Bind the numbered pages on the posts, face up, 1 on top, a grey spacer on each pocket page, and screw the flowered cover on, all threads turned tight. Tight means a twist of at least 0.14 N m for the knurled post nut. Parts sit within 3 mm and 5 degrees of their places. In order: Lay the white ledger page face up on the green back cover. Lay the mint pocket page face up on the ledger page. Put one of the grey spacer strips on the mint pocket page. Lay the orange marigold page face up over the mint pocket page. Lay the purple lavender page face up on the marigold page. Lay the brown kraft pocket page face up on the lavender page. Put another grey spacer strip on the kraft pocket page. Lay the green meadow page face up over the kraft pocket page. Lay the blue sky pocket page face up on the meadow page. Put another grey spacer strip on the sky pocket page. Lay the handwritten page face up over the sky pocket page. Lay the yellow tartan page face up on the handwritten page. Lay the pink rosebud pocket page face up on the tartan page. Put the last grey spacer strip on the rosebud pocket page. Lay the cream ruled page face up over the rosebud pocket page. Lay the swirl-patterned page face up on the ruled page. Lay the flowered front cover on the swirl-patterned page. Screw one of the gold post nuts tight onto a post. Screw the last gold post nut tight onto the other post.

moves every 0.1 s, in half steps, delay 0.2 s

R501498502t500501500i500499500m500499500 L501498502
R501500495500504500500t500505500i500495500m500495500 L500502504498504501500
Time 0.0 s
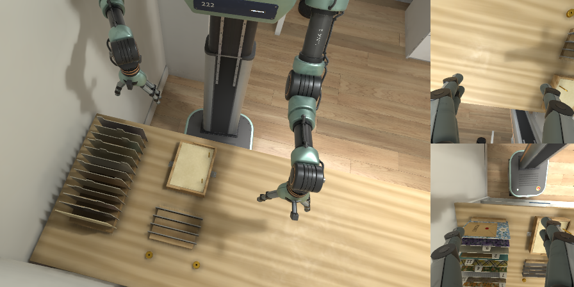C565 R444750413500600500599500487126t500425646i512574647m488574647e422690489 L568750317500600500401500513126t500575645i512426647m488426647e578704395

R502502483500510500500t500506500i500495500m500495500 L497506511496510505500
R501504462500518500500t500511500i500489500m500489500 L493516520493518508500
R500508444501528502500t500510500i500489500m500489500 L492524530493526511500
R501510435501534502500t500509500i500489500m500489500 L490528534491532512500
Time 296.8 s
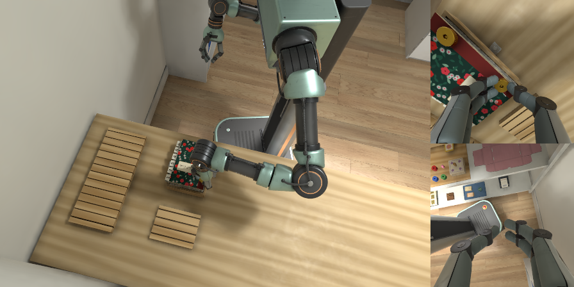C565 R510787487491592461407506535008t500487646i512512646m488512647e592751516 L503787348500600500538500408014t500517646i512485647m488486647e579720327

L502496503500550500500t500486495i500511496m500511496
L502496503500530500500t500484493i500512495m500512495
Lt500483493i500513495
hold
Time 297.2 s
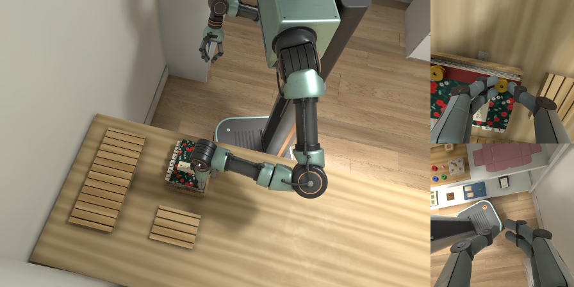C565 R509787487491592461407506535008t500487646i512512646m488512647e592751516 L503787348500600500488500401014t500517646i512486647m488486647e579720327

Lm500512495
L504496502498502501500
L503496501498516501500
L501498502500534500500
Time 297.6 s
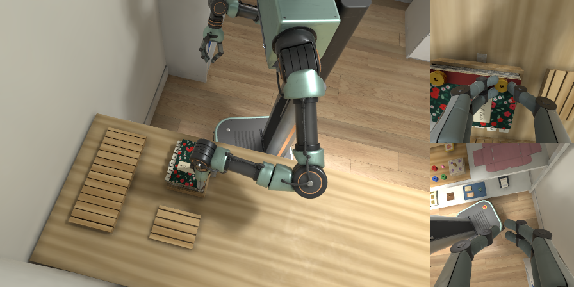C565 R509787487491592461407506535008t500487646i512512646m488512647e592751516 L503787348500600500483500401013t500517646i512486647m488486647e579720327

L501498502500544500500
L502496503500548500500
L502496503500536500500
hold
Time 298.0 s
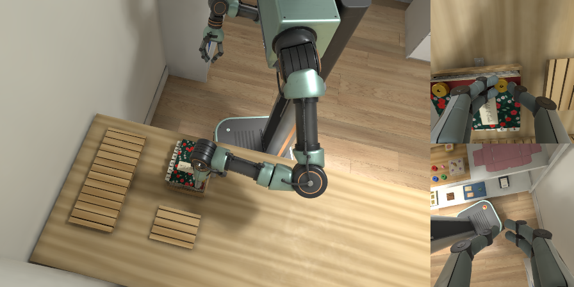C565 R510787487491592461407506535008t500487646i512512646m488512647e592751516 L503787348499600500460500408013t500516646i512486647m488486647e579720327

L504496502500504500500
hold
Lt500485494i500512496m500511496
Lt500493497i500505498m500505498
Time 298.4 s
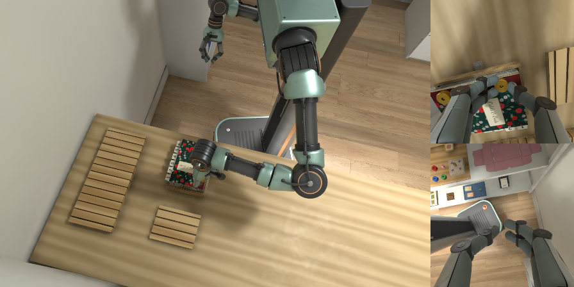C565 R509787487491592461407506535008t500487646i512512646m488512647e592751516 L503787348500600500450500413013t500516646i512486647m488486647e579720327

Lt500501500i500499500m500499500
Lt500502500i500498500m500498500
L503498501t500502500i500497500m500497500
Lt500503500i500496500m500496500
Lt500506500i500493500m500492500
L501498502t500504500i500495500m500492500
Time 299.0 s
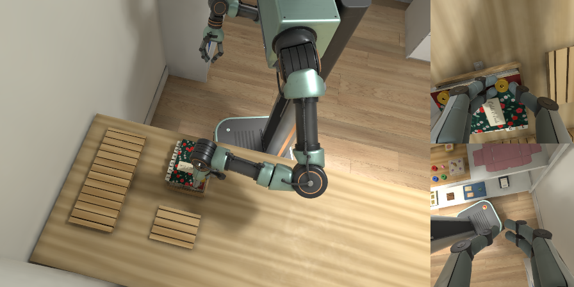C565 R510787487491592461407506535008t500487646i512512646m488512647e592751516 L503787348500600500450500414020t500520646i512483647m488484647e579720327

Lm500495500
Lm500499500
hold
L501486502
L501470502i500499500
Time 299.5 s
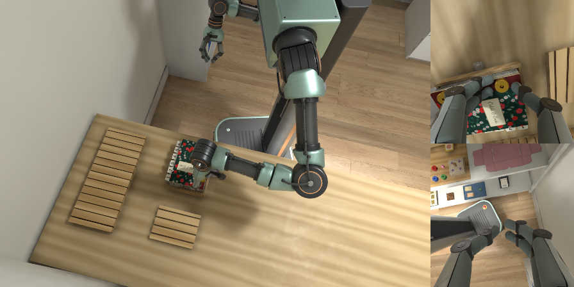C565 R510787487491592461407506535008t500487646i512512646m488512647e592751516 L503787348500600500450500414030t500524646i512478647m488476647e579720327

L489448502t500503500i500497500m500498500
L476428502t500501500i500499500m500499500
L464418502t500506500i500494500m500494500
L460414502t500500499i500499500m500499500
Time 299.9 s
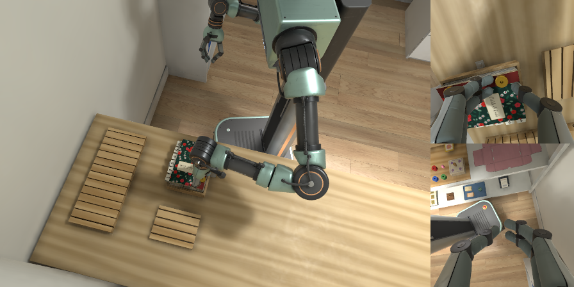C565 R510787487491592461407506535008t500487646i512512646m488512647e592751516 L502781348500600500450500414031t500525646i512476647m488476647e577714323

L464430502t500505500i500495500m500495500
L476450502t500504500
L489472502
hold
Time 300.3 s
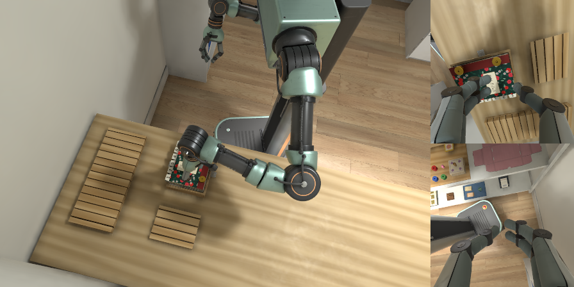C565 R510787487491592461407506535008t500487646i512512646m488512647e592751516 L495766348500600500450500414037t500527646i512473647m488473647e569713322

hold
L502498503
hold
hold
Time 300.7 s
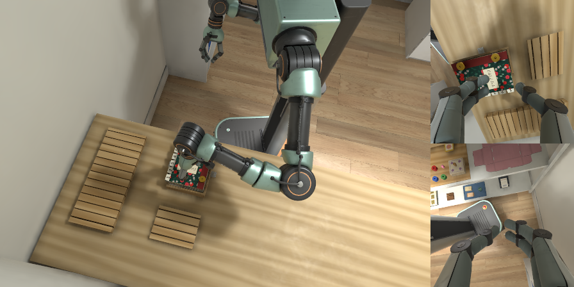C565 R510787487491592461407506535008t500487646i512512646m488512647e592751516 L493761348500600500450500414045t500532646i512470647m488470647e567715323

hold
hold
hold
hold
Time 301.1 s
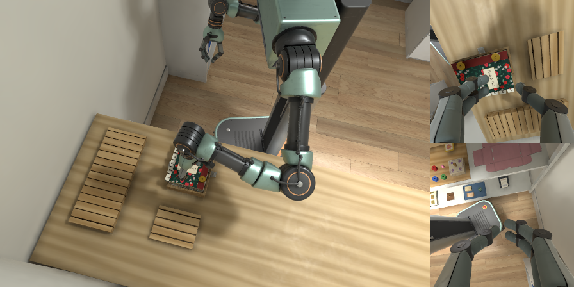C565 R509787487491592461407506535008t500487646i512512646m488512647e592751516 L493761348500600500450500414045t500532646i512470647m488470647e567715323

hold
hold
hold
hold
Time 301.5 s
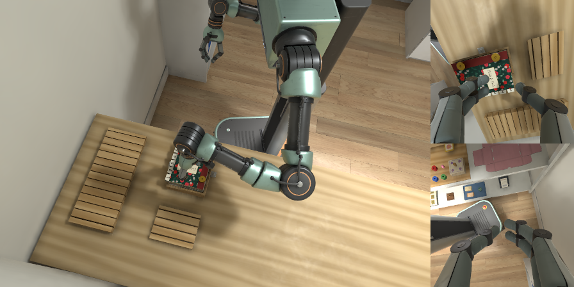C565 R510787487491592461407506535008t500487646i512512646m488512647e592751516 L493761348500600500450500414045t500532646i512470647m488470647e567715323

hold
hold
hold
hold
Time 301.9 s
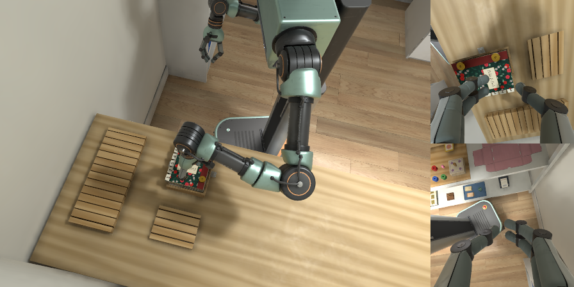C565 R510787487491592461407506535008t500487646i512512646m488512647e592751516 L493761348500600500450500414045t500532646i512470647m488470647e567715323

done
